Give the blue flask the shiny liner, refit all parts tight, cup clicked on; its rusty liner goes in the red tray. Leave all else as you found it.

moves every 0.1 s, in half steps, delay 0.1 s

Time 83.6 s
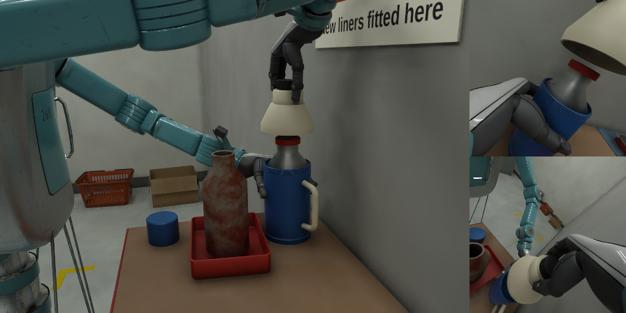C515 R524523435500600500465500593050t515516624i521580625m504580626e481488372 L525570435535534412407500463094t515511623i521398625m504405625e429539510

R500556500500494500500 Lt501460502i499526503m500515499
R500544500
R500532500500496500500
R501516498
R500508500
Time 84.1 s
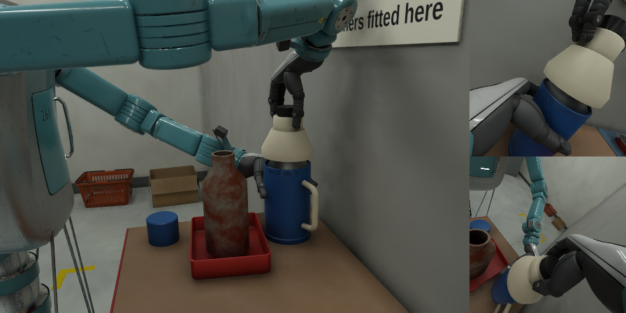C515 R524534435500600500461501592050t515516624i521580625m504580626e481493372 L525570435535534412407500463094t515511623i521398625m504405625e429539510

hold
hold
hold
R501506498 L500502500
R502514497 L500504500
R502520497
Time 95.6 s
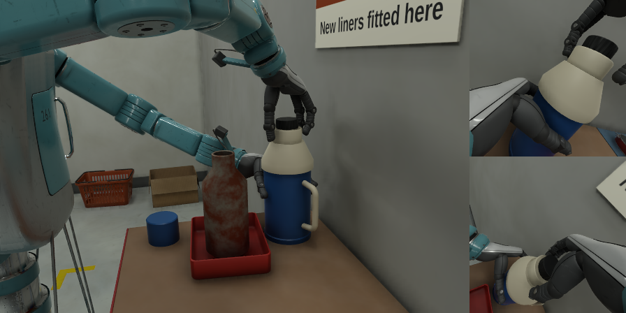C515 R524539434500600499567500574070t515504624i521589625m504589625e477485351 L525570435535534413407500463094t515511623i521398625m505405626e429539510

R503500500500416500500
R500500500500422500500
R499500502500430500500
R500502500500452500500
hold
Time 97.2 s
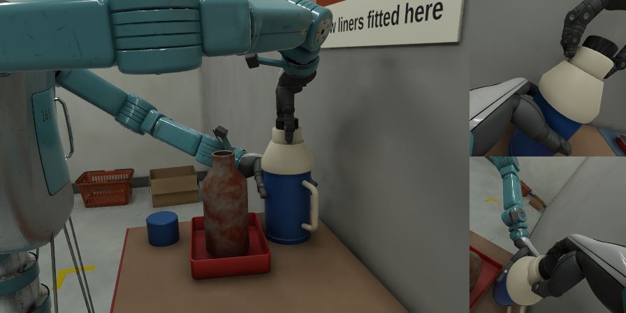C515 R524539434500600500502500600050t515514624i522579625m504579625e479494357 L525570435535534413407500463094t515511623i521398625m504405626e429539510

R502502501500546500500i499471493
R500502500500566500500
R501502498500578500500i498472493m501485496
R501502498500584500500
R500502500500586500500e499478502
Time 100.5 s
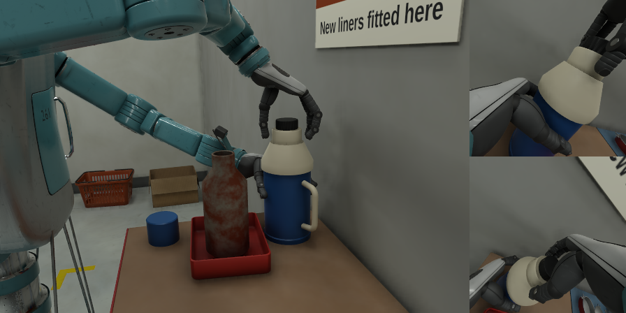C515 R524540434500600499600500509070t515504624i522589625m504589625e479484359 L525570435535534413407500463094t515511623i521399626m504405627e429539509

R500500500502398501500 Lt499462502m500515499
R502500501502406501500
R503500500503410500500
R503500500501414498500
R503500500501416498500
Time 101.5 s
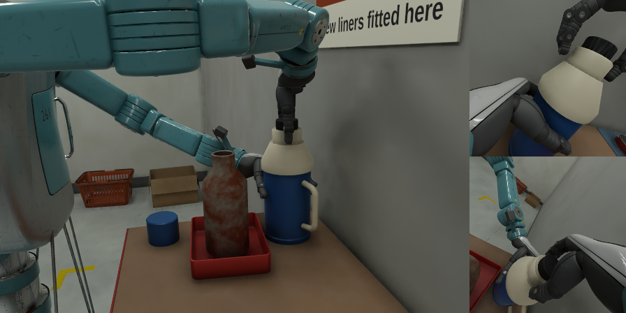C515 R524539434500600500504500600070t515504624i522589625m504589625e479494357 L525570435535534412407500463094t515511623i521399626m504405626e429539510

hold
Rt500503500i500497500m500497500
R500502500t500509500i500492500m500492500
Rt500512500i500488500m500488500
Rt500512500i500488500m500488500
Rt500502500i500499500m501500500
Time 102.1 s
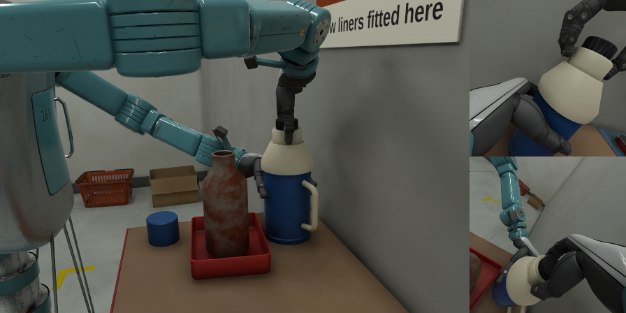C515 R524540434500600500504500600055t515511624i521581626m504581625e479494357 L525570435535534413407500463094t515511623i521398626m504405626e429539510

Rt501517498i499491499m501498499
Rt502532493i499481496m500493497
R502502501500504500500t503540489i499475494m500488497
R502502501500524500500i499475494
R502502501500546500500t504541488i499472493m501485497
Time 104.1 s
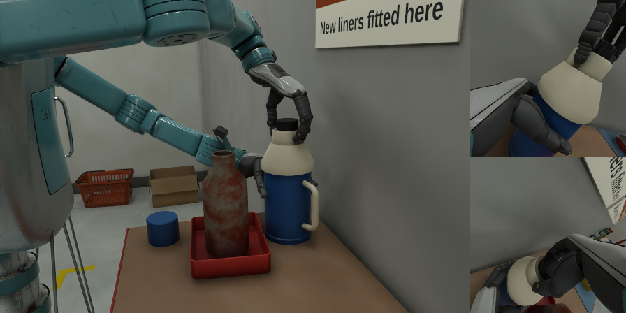C515 R524540434500600500563500422049t514514624i522579625m504578625e479485387 L525570435535534413407500463094t515511623i521398626m504405626e429539509

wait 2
Rt503522496i499486498m500493499
Rt499500500i500499500m500500501
Rt499499500i500501500m500501500
Rt500499500i500502500m500502500
Rt500499500i500502500m500502500
Rt500499500i500502500m500503500
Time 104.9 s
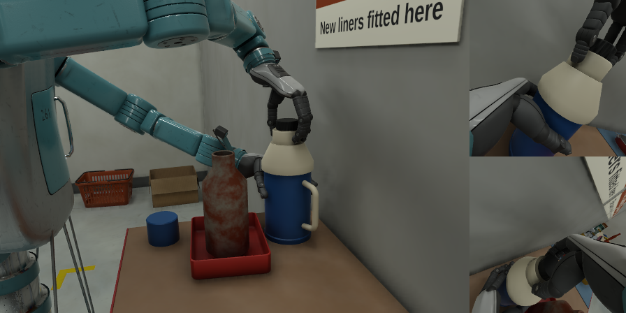C515 R524540434500600500561500421055t514511624i521582626m503580626e479486388 L525570435535534413407500463094t515511623i521398626m504405626e429539509

Rt501492500i500507500m500509500
R500498500500496500500t501489500i500509500m501510500
R500498500500478500500t501494500i500506500m501506500
R500498500500454500500t500499500i500501500m500501500
R500500500500424500500t500502500
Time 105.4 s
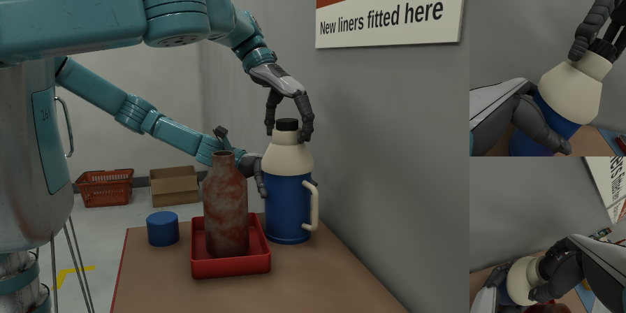C515 R524540434500600500574500433072t515503624i522590626m504590626e480485383 L525570435535534413407500463094t515511623i521398626m504405626e429539509

R500500500500402500500e503484406
R501500498502392501500
R500500500500390503500t500501500
R500500500500390500500e488506409
R500500500500392500500
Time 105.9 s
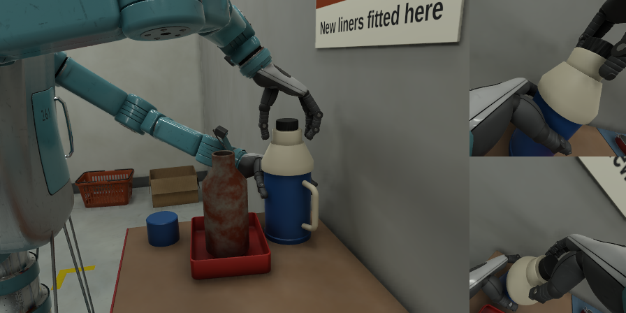C515 R524540434500600499599500512070t515504624i521589626m504589626e480484363 L525570435535534413407500463094t515511623i521398626m504405626e429539509

R501500498502400501500
R503500500502408501500e492510465
R503500500502412501500
R503498500500414500500
R503502500500414500500
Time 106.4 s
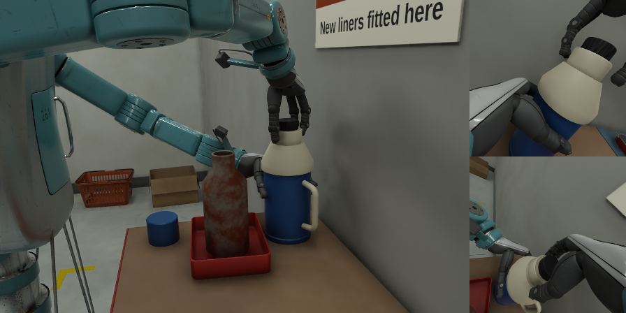C515 R524540434500600499547501588070t515504624i521589626m504589626e477488351 L525570435535534413407500463094t515511623i521398626m504405626e429539509

R502500501500408500500e514556544
R500502500500400500500
R500504500502408501500
R499500502501424498500
R499500502501452498500
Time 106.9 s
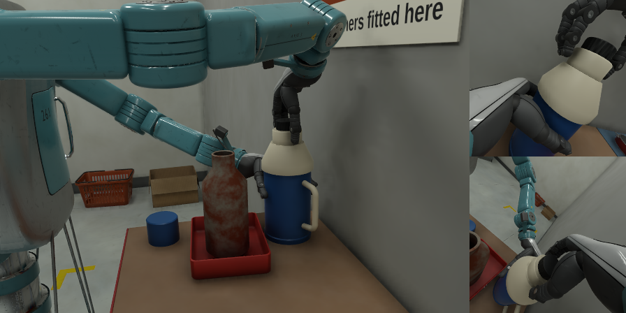C515 R524540434500600500469500595070t515504624i521589626m504589626e481497368 L525570435535534413407500463094t515511623i521398626m504405626e429539509

hold
hold
hold
hold
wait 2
R501502498498500499500
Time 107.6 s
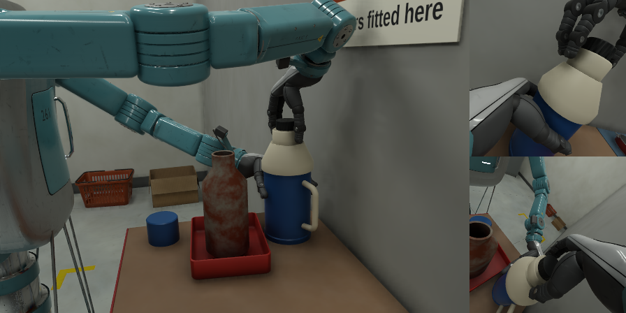C515 R524540435500600501461499592070t515504624i521589626m504589626e481497371 L525570435535534413407500463094t515511623i521398626m504405626e429539509

hold
hold
Rt500502500m500498500
R503502500t500507500i500494500m500493500
Rt500512500i500489500m500488500
Rt500512500i500489500m500488500
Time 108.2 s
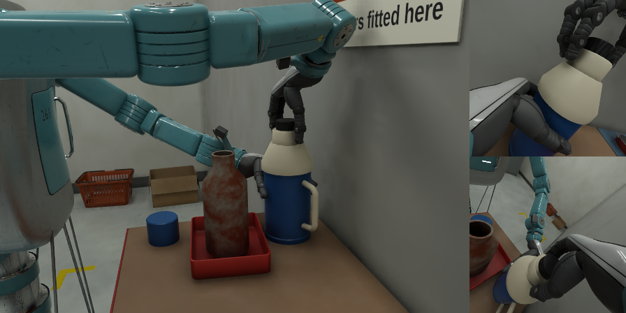C515 R524540434501600500461500592062t515509624i521586626m504585626e481497371 L525570435535534413407500463094t515511623i521398626m504405626e429539509

Rt500511500m500489500
Rt500506500i499496500m500498499
Rt502522496i499487498m501494497
R500502500499504502500t503536490i499477495m501489496
R500502500499524502500t504539488i499474494m501486496
R500500500500546500500t504541487i499472493m500484496
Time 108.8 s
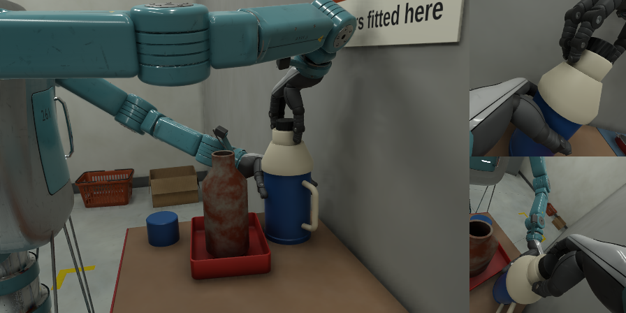C515 R524540434500600499464501593050t515514624i521580625m504579625e481497369 L525570435535534412407500463094t515511623i521398626m504405626e429539509

R500500500501566498500e491494421
R500500500501580498500
R500500500502586501500
R500500500502588501500
R500502500502588501500
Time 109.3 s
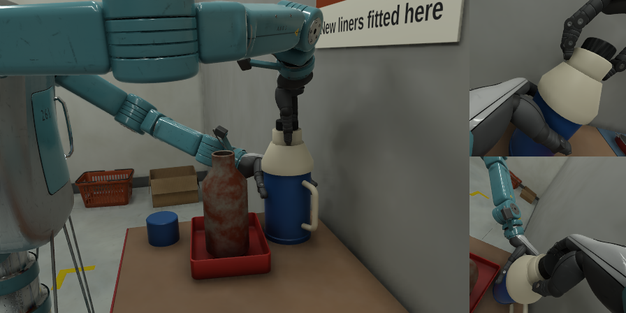C515 R524540434501600499522501598050t515515624i521580625m503578625e478495354 L525570435535534412407500463094t515511623i521398626m504405626e429539509

R499500502502588501500e496468489
R500502503502588501500
R500502503500586500500
R502500501500580500500
R502502501500570500500e509488543
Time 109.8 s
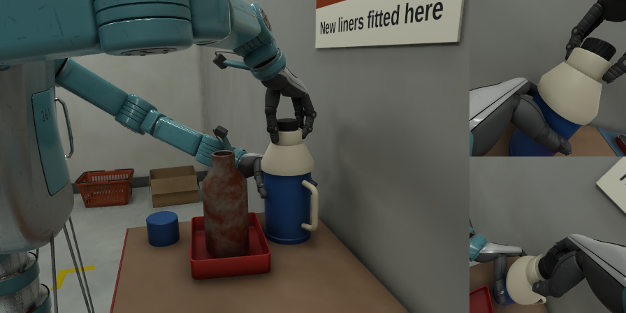C515 R524540434500600500585500553050t514514624i521580625m503578625e478488353 L525570435535534412407500463094t515511623i521398626m504405626e429539510

R502502501500558500500
R502500501500550500500
R503500500500540500500
R503500500500532500500t509541487
R503500500500520500500
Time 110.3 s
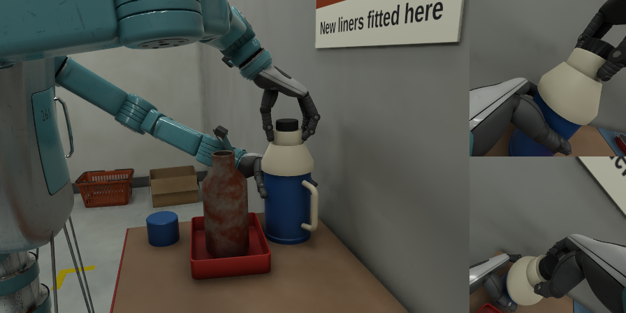C515 R524540434500600500600500506050t510514624i522579625m503578625e480486362 L525570435534534412407500464094t515511623i521398626m504405626e429539510

Rt511542487
hold
hold
R502500501499514502500
R502502501500526500500t511542487
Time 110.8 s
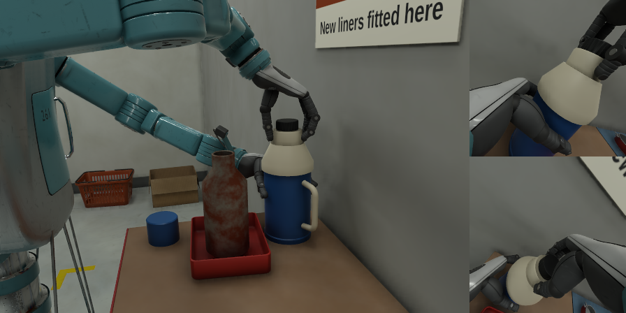C515 R524540434500600500600500497050t512514624i522579625m504578625e480487365 L525570435534534412407500464094t515511623i521398626m504405626e429539510

R501502498500532500500e502492530
R501500498500534500500
R501500498499536502500t517542487i497475494
R501502498499536502500
R501502498500536500500t522541488i497477495
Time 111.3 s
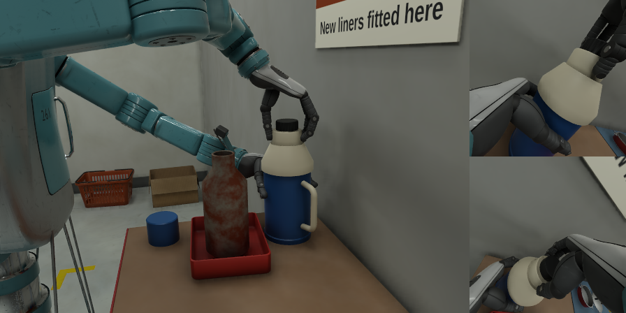C515 R524540435500600500596500471049t504514623i523577625m505579625e481486372 L525570435532534412406500465094t514511623i522399626m505405626e430538510

R500502497500536500500t525540488i497478495 Lt501462502m499516499
R500500497500538500500t528539489i496479495m499484496 L500504503501492498500
R501502498499536502500t529537490i495481496m499485497
R502502501499526502500t529535491i494481496m499487497
Rt529533492i494482496 L502504504
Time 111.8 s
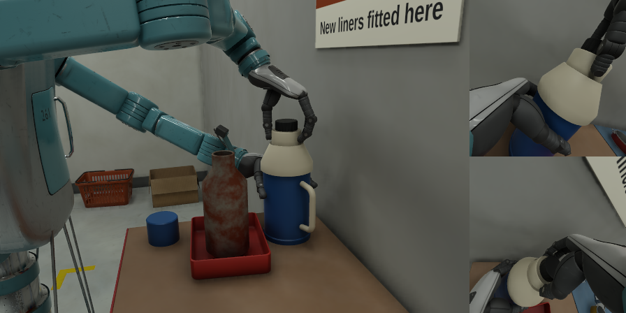C515 R524540434500600500586500449047t499515622i525576625m504578625e480487378 L525570435531534411406499467094t514511623i522399626m504405627e430538510

R501500498500512500500t530531493i494483496m499488497 Lt503462503
Rt529530494i494484496
Rt518524497i496487497m499491498
Rt508508501i498496500m500497500
Rt501500500i500501500m500501500
R500498500t503499500i500502500
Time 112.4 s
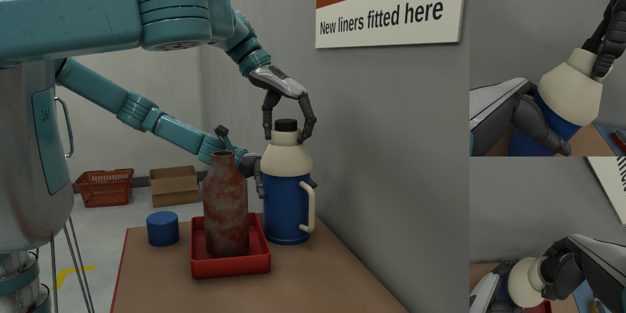C515 R524540434501600500585500447048t496514622i526575625m504579626e480487378 L524570435531534411406500467094t515512623i521399626m504406627e430538510

Rt503499500i500503500m500502500
Rt502498500i500502500m500503500
Rt504494501i499505500m500506500
R500500500t510490502i498510500m500510500
Rt512488502i497514500m500514500
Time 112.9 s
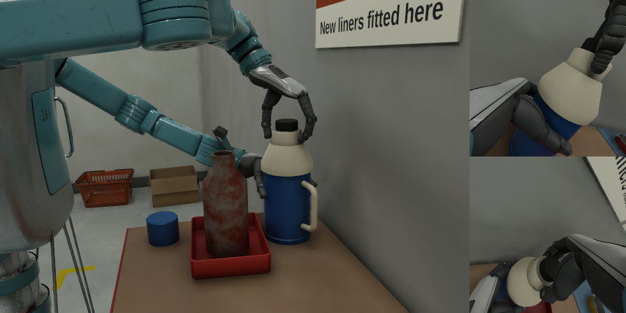C515 R524540434500600500583500444059t500509622i525582625m504584625e480487379 L525570435534534412407500464094t516512623i521399626m504406627e429539509

Rt510487501i497516500m500516500
R500498500500496500500t507490501
R500498500500476500500i499505500m500504500
R500500500500454500500t503499500i499500500m500499500
R500500500500436500500e500494442
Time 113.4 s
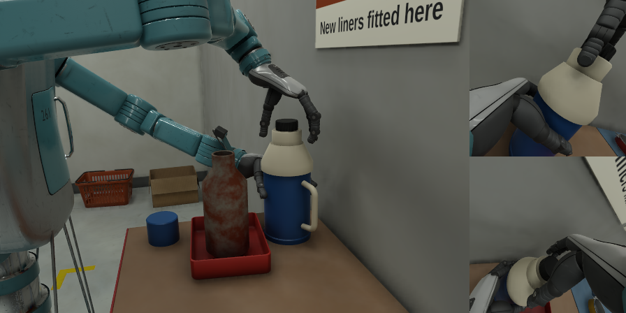C515 R524540434500600500589500454092t514493624i522600626m504601626e481487374 L525570435535534413407501463094t516512623i521399626m504406627e429540509

R502500501500426500500
R501500498500424500500
R501498498502428501500e491500434
R500486500502452501500
R500470500500476500500
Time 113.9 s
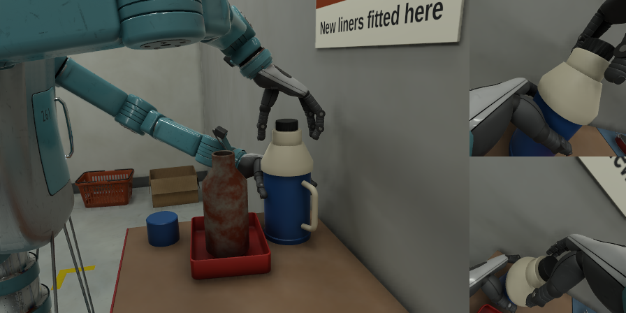C515 R524540434500600500599500512090t515494624i521599626m504600626e480486361 L525570435535534413407501463094t516512623i521399626m504406627e429540509

R499450502500482500500
R497434498500476500500
R483442486500474500500 Lt500460502i499522503m500515499
R464464474500474500500
R443488465500470500500e478494434
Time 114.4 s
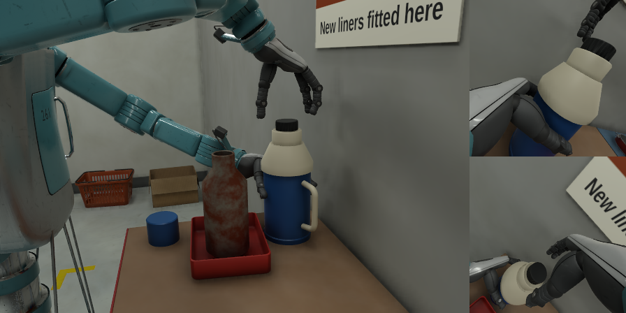C515 R521526432501600500593500537090t515494624i521599626m504600626e477481351 L525570435535534413407501463094t516511623i521398626m504406627e429540509

R427506460500466500500e473502428
R416522462500464503500e470512428
R411534468500462503500
R410542478499462502500
R411548486499462502500
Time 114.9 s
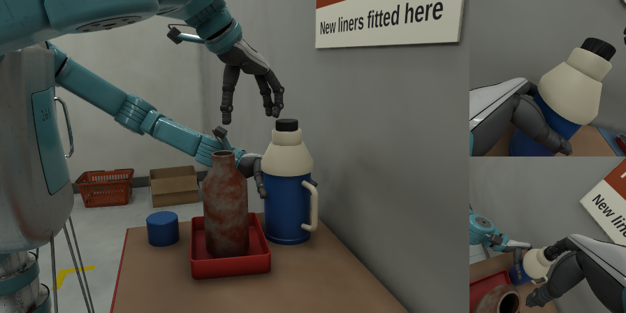C515 R501530423501600500576499565090t515494624i521599626m504600626e469485334 L525570435535534413407501463094t516511623i521398625m504406627e429540509

R414552496499462502500
R416554503499462502500
R419558510500462503500
R420562514500462503500e502524501
R426564520500462500500
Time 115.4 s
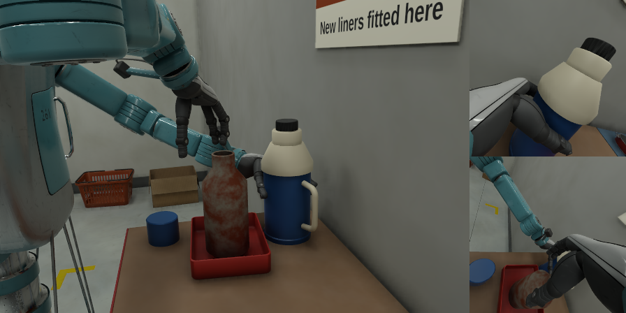C515 R478544423500600500549500587090t515494624i521599626m504600626e467492329 L525570435535534413407501463094t516511623i521398625m504406627e429540509

R430568524500460500500 Lt499461502i500524504
R438572527499460502500
R442578528500462503500
R455580525502464501500
R468578521500466500500e514534531
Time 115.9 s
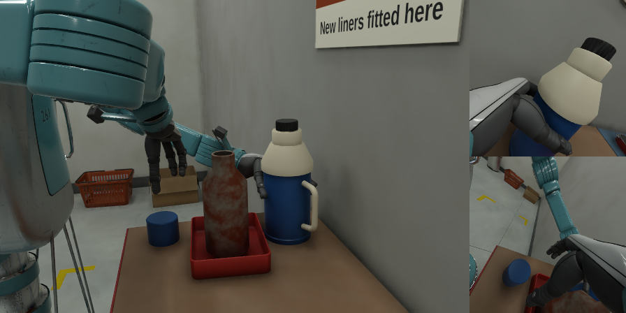C515 R460564430500600500515500599090t515494624i521599626m504600626e471503337 L525570435535534413407500463094t516511623i521399626m504406627e429540510

R483560512500474500500e509520525
R496540505500484500500e504510514
R500520500
R500508500
hold
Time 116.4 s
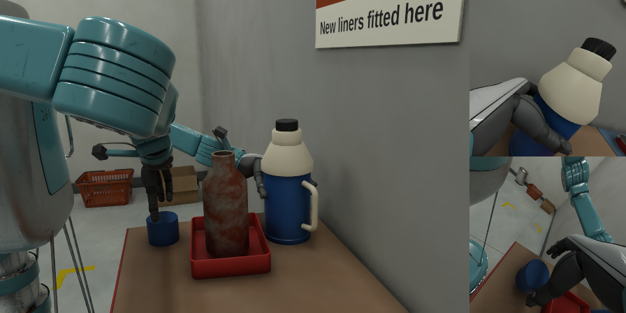C515 R457576432500600500499500600090t515494624i521599626m504600626e472506340 L525570435535534413407500463094t516511623i521399626m504405627e429540509

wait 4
R499498502
hold
hold
hold
R502510501t500506500i500496500m500496500
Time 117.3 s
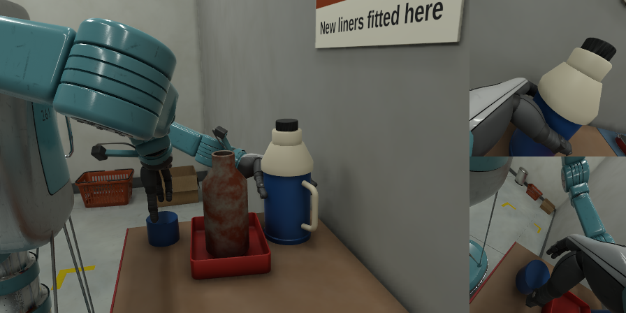C515 R457575432500600500499500600090t515494624i521599626m504600626e472506341 L525570435535534413407500463094t516511623i521399626m504405627e429540509

R503524502
R502540504t500505500i500496500m500496500
R502550501t500505500i500496500m500496500
R500544500t500506500i500496500m500496500
R500530500i500496500m500496500
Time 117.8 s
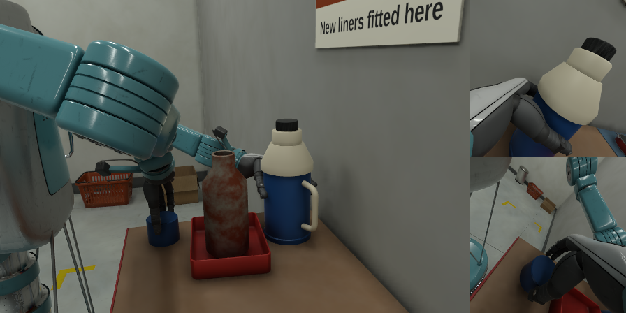C515 R457584433500600500499500600076t515502624i521592626m504594626e472511342 L525570435535534413407500463094t516511623i521399626m504405627e429540509

R500516500t500505500i500496500m500495500
Rt500505500i500496500m500495500
Rt500500501i500496500m500495500
Rt500499500i500496500m500495500
Rt500498500i500496500m500495500 Lt498461502i499522503m500515499
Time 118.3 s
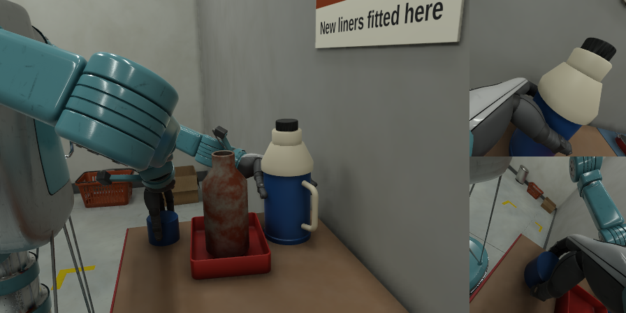C515 R457587433500600500499500600064t515507625i521586626m504587626e471514342 L525570435535534413407500463094t516511623i521399626m504405627e429540509

Rt500498500i500496500m500495500
Ri500496500m500495500
R502498501i500495500m500500499
R502486501t500499500i500495500
R502468501500504500500t500506500m500497499
